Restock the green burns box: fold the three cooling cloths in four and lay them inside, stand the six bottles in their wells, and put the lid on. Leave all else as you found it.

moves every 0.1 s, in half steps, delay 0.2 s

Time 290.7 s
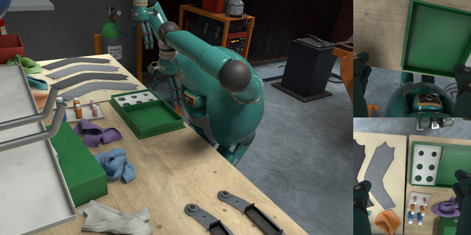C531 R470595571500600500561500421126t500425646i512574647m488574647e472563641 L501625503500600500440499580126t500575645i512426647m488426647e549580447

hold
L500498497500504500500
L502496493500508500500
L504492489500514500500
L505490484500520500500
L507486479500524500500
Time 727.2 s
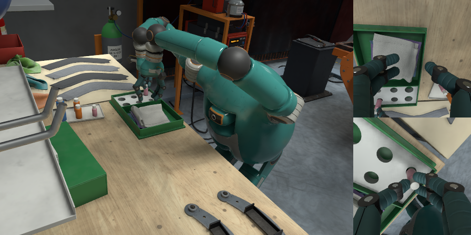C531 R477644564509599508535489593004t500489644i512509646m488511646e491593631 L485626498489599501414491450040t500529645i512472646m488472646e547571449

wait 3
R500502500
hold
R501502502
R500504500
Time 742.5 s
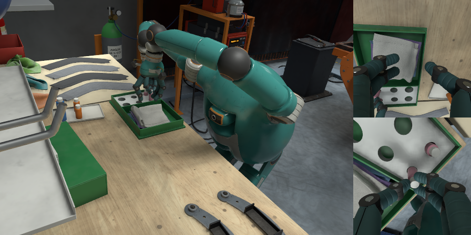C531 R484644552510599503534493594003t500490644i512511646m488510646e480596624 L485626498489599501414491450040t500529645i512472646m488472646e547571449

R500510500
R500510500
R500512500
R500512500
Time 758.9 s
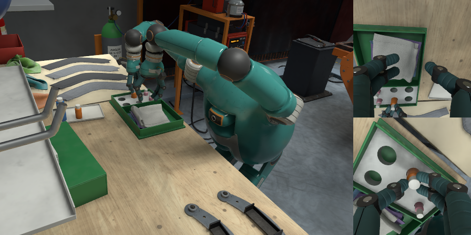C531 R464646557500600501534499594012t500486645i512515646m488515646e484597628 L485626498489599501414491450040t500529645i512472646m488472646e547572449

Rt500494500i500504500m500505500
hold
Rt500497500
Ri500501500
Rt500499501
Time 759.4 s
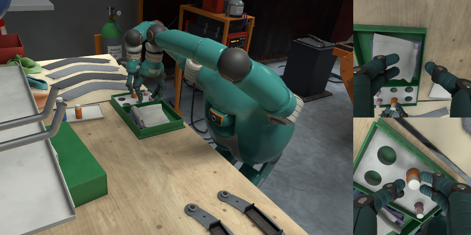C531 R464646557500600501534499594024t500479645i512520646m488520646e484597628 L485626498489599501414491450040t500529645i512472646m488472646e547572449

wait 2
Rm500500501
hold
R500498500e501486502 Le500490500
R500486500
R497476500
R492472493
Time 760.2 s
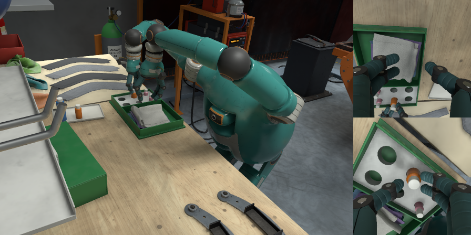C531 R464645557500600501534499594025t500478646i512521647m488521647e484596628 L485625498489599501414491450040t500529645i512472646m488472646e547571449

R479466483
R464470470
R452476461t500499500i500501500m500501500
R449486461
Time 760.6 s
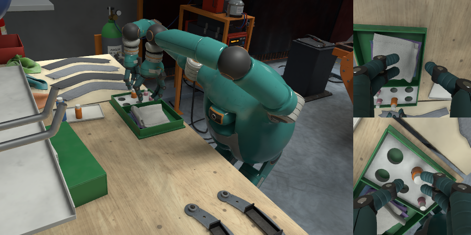C531 R461639554500600501534499594025t500478646i512521647m488521647e482596625 L485626498489599501414491450040t500529645i512472646m488472646e547571449

R452494461t500498500i500502500m500502500
R452496461
R451496460t500498500
R450496458498500501500i500501500
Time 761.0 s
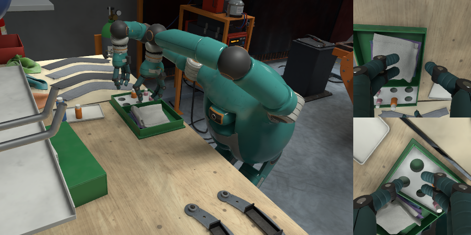C531 R451636545501600501534499594028t500477646i512522647m488522647e472599615 L485626498489599501414491450040t500529645i512472646m488472646e547571449

R448498459i500501500m500501500
R448498459t500499500i500501500e476504453
R449500461i500501500
R451500460
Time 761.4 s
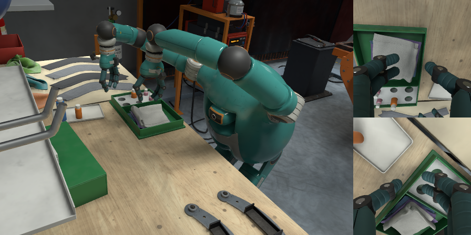C531 R440635536501600500534499594030t500476646i512523647m488523647e464602604 L485626498489599501414491450040t500529645i512472646m488472646e547571449

R451502460
R449506461
R449510461
R452512461500502503500
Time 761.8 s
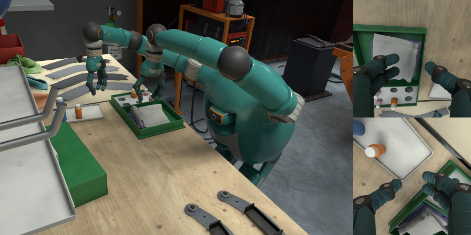C531 R427636526501600500534499594031t500475646i512524647m488523647e458603589 L485626498489599501414491450040t500529645i512472646m488472646e547571449

R453512463
R457512465
R463514468
R470512478
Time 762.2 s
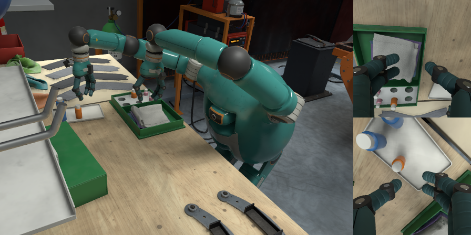C531 R419638519501600500535500594031t500475646i512524647m488523647e457605579 L485626498489599501414491450040t500529645i512472646m488472646e547571449

R481508485
hold
R499500498
hold
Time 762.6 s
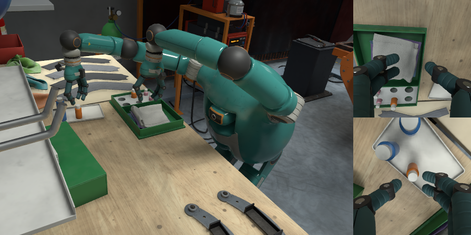C531 R413640514501600500535500594031t500475646i512524647m488523647e456605571 L485626498489599501414491450040t500529645i512472646m488472646e547571449

hold
R500502500
R499506498
R499510498500498500500
R502514499t500501500i500499500m500499500
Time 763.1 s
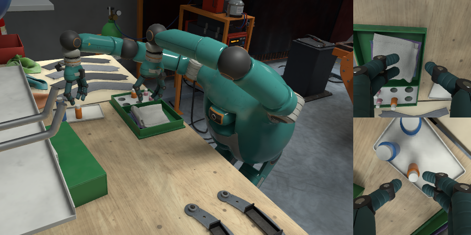C531 R413641514500600500535500594031t500475646i512524647m488523647e456606570 L485626498489599501414491450040t500529645i512472646m488472646e547571449

R502518499
R500518500t500502500
R500516500i500499500
R500514500
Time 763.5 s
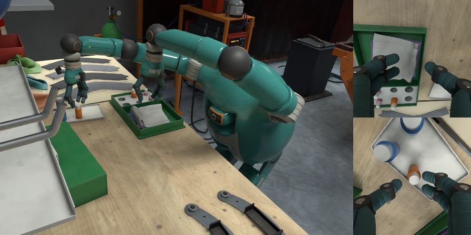C531 R413644513500600500534500594030t500476646i512523647m488523647e456607571 L485626498489599501414491450040t500529645i512472646m488472646e547571449

R500512500
R500508500
R500504500
hold
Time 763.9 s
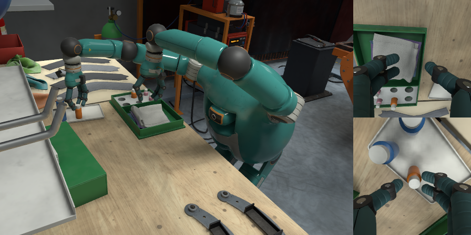C531 R413647513500600500534500594028t500477646i512523647m488523647e455608572 L485626498489599501414491450040t500529645i512472646m488472646e547571449

hold
Rt500503500i500497500m500497500
Rt500504499m500496499
Rt500502500i500497500m500497500
hold
Rt500503500i500496500m500497500
Rt500503499i500498499m500497499
Rt500503500i500497500m500497500
Rt500503499i500498499m500497499
Rt500502500i500498500m500497500
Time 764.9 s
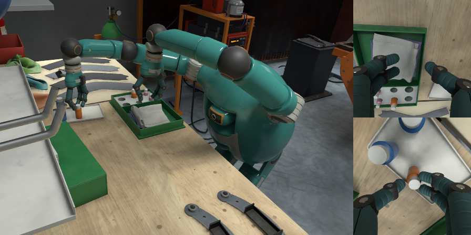C531 R413647513500600500534500594017t500482645i512517646m488517646e455609572 L485626498489599501414491450040t500529645i512472646m488472646e547571449

Ri500499500m500499500
Rt500504499i500497499m500497499
Rt500500501i500501500m500500501
Rt500503499i500498499m500497499
Rt500505498i500496499m500495499
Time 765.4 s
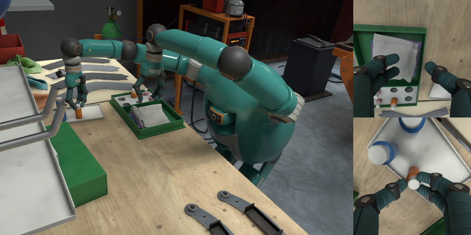C531 R413647513500600500534500594014t500484645i512515646m488515646e455608572 L485626498489599501414491450040t500529645i512472646m488472646e547571449

Rt500507497i500495499m500494498
Rt500505498i500496499m500496498
Rt500505498m500496498
hold
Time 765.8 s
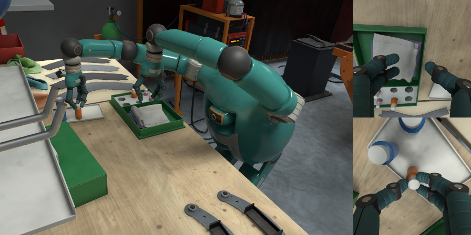C531 R413647513500600500534500594010t500486644i512514645m488513646e455609572 L485626498489599501414491450040t500529645i512472646m488472646e547571449

hold
Ri500496499
hold
hold
Rt500504499i500497499m500497499
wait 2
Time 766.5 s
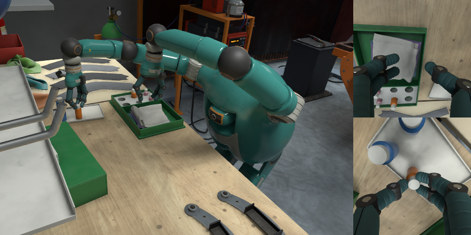C531 R413647513500600500534500594010t500486644i512513646m488513646e455609572 L485626498489599501414491450040t500529645i512472646m488472646e547571449

hold
R500490500
R502478499
R507468502
R513462507
R527460515e506470528 Le498500501
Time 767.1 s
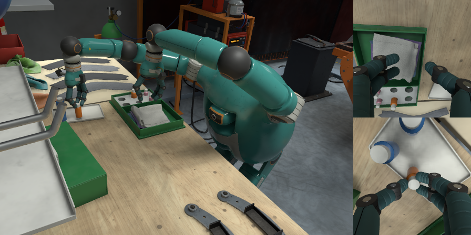C531 R413645513500600500534500594010t500486645i512513646m488513646e456608571 L485626498489599501414491450040t500529645i512472646m488472646e547571449

R542466521e510470543
R550476525501500502500e510480548
R550488525
R551492526502500499500t500505498i500496499m500496499
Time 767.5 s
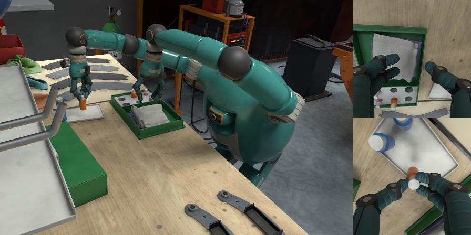C531 R419637516500600500534500594010t500486645i512513646m488513646e457602577 L485626498489599501414491450040t500529645i512472646m488472646e547571449

R554494527503500498500t500506498
R555494528503500500500i500495499m500495499
R555494528503500500500t500505498i500496498m500496499
R555496528t500505498i500495498m500495498
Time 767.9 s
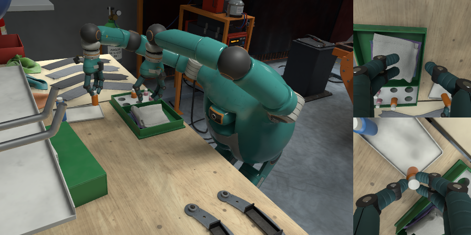C531 R432634523498600502534499594009t500487645i512513646m488513646e459600589 L485626498489599501414491450040t500529645i512472646m488472646e547571449

R555500528502500499500
R555500528502500499500
R555500528t500506498i500495498
R558502529m500495499
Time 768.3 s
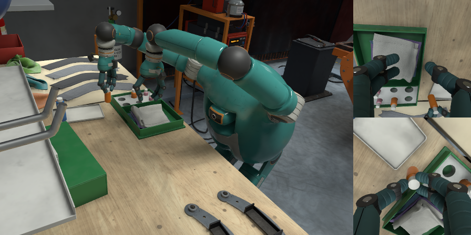C531 R442634529497600503534498594009t500487645i512513646m488513646e462600596 L485626498489599501414491450040t500529645i512472646m488472646e547571449

R558502529
R555504528
R554506527
R551506526
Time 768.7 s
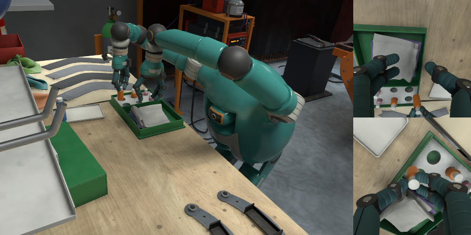C531 R454634536497600503534498594009t500487645i512513646m488513646e465598604 L485626498489599501414491450040t500529645i512472646m488472646e547571449

R547508524t500504499i500497499m500497499
R542512521t500505498i500496498m500496498
R533518517t500504499i500497499m500497499
R523522513
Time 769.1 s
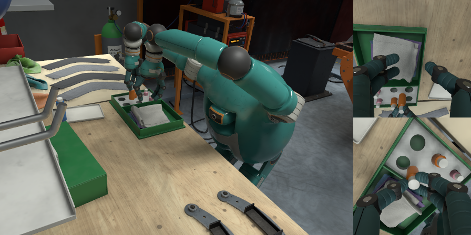C531 R465636541497600503534498594009t500486645i512513646m488513647e470597612 L485626498489599501414491450040t500529645i512472646m488472646e547571449

R515520509500500497500
R508512504t500505498i500496499m500496499
hold
hold
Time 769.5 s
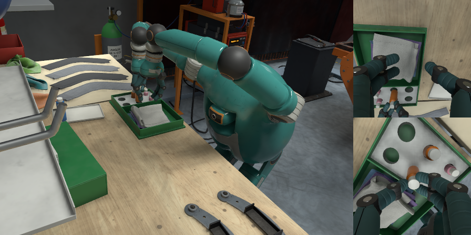C531 R471640545498600503534498594010t500486645i512513646m488513647e473597616 L485626498489599501414491450040t500529645i512472646m488472646e547571449

hold
R499500498499500498500
R499500498498500497500
R499500498498500497500
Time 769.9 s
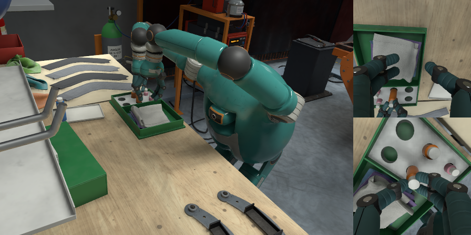C531 R471641545498600503534497594009t500487645i512513646m488513647e473597616 L485626498489599501414491450040t500529645i512472646m488472646e547571449

R500498500498500497500
hold
hold
hold
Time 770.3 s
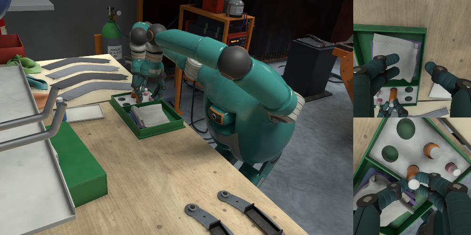C531 R471641544501600502534498594009t500487645i512513646m488513647e473597617 L485626498489599501414491450040t500529645i512472646m488472646e547571449

hold
R500502500
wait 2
R500502500
hold
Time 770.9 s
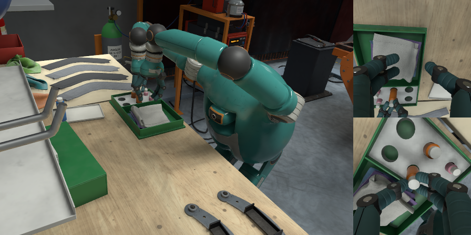C531 R471641544501600501534498594009t500487645i512513646m488513647e474597617 L485626498489599501414491450040t500529645i512472646m488472646e547571449

R500504500
R500504500
R500506500
R500506500
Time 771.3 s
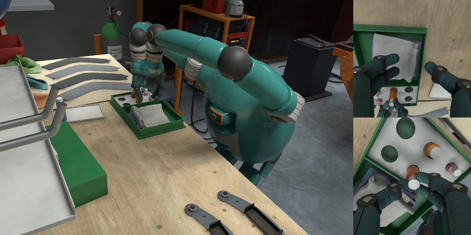C531 R471642544501600502534498594009t500487645i512513646m488513647e474597617 L485626498489599501414491450040t500529645i512472646m488472646e547571449

R500508500
R500508500
R500510500
R500510500
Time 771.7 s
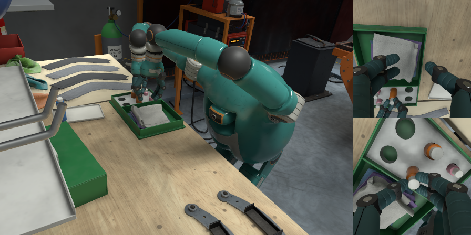C531 R471643544501600502534498594009t500487645i512513646m488513647e474597617 L485626498489599501414491450040t500529645i512472646m488472646e547571449

R500510500
R500512500
R500512500
R500510500
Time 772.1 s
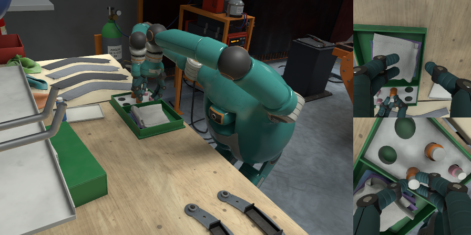C531 R471645544501600502534498594009t500487645i512513646m488513647e474598617 L485626498489599501414491450040t500529645i512472646m488472646e547571449

R500500500i500495498m500495498
Rt500505498i500494498m500494498
hold
hold
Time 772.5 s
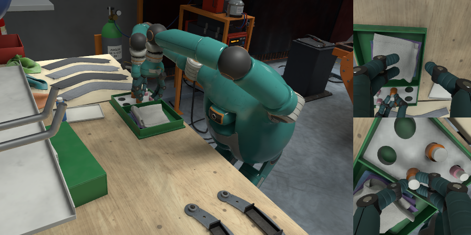C531 R471646544501600501534498594009t500487645i512513646m488513647e474598618 L485626498489599501414491450040t500529645i512472646m488472646e547571449

Rm500495498
hold
Ri500496498
Rt500502499i500498499m500498499
Rt500499500i500501500m500501500
Rt500498500i500502500m500502500
Rt500497500i500503500m500503500
Rt500496500i500504500m500504500
Rt500495500i500506500m500507500
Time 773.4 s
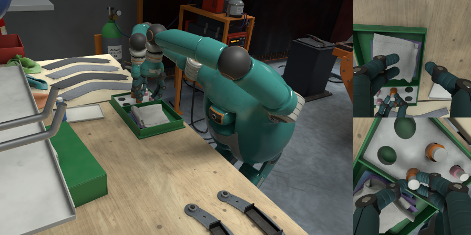C531 R471646544501600502534498594012t500485645i512514646m488514647e474598618 L485626498489599501414491450040t500529645i512472646m488472646e547571449

Rt500495500i500505501m500505500
hold
hold
hold
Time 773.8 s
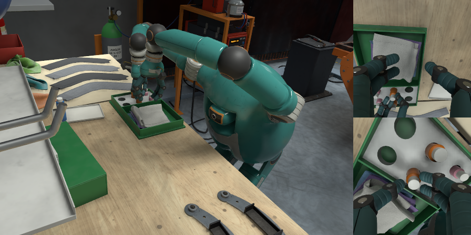C531 R471646544501600502534498594024t500479645i512520646m488520647e474598618 L485626498489599501414491450040t500529645i512472646m488472646e547571449

hold
R501488502
R500476500
R492466496
R481462495
R461464489
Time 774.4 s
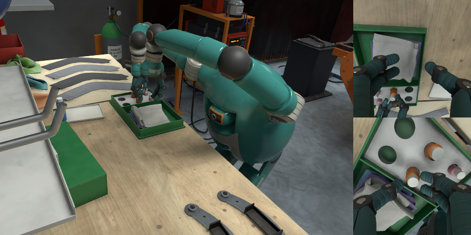C531 R471644544501600501534498594025t500478645i512520647m488521647e474598617 L485626498489599501414491450040t500529645i512472646m488472646e547571449

R447470483t500499500i500502500m500501500
R441482483500500503500
R442492484501500504500t500498500i500502500m500502500
R442496484502500506500
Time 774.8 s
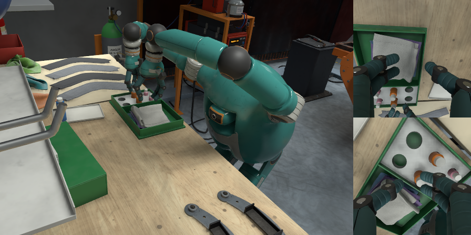C531 R464636542501600501534498594025t500478645i512521647m488521647e470598613 L485626498489599501414491450040t500529645i512472646m488472646e547571449

R440496481502500506500t500497500i500502500m500503500
R438496482502500506500m500502500
R435498482499500506500t500498500i500502500m500502500
R435498482499500506500i500502500e486502473
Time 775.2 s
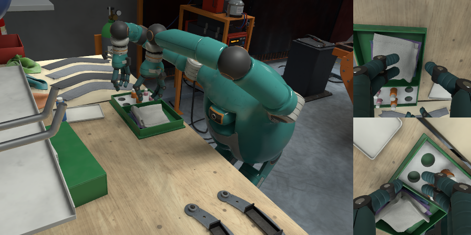C531 R451634538498600502534498594029t500476645i512523647m488523647e466600606 L485626498489599501414491450040t500529645i512472646m488472646e547571449

R435498482502500506500t500498500i500502500m500502500
R437498481502500506500i500502500
R437500481499500506500t500498500i500502500m500502500
R437500483499500506500
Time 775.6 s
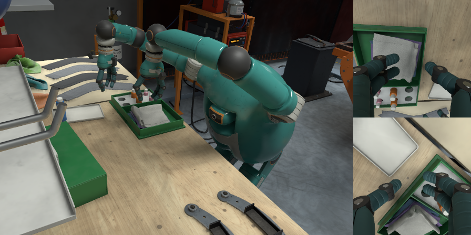C531 R437634534495600503534499594033t500474645i512525647m488525647e462601599 L485626498489599501414491450040t500529645i512472646m488472646e547571449

R437500483501500504500
R438502482
R438504482500500503500
R438504482
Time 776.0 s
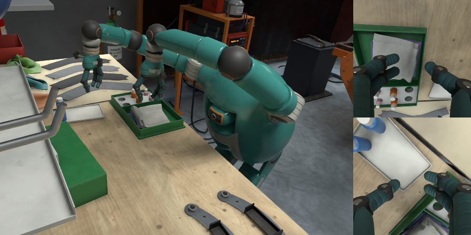C531 R423634530493600503534500594037t500472645i512527647m488526647e459602590 L485626498489599501414491450040t500529645i512472646m488472646e547571449

R438506482
R438508482
R438508482
R442508484
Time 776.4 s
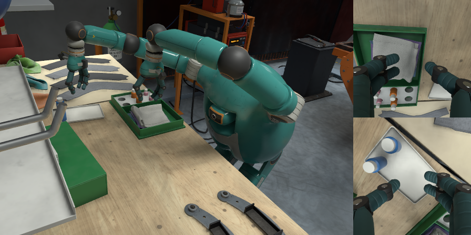C531 R409635526493600503534500594037t500472645i512527647m488526647e457603579 L485626498489599501414491450040t500529645i512472646m488472646e547571449

R449508486
R459506489501500504500
R471504492
R485502497501500502500
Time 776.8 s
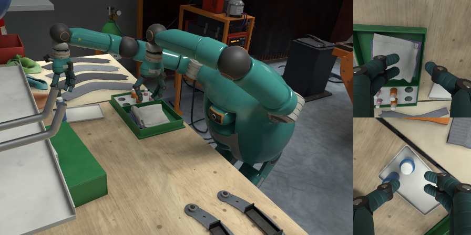C531 R396637522493600502534500594037t500472645i512527647m488526647e457602562 L485626498489599501414491450040t500529645i512472646m488472646e547571449

hold
hold
hold
R500504500
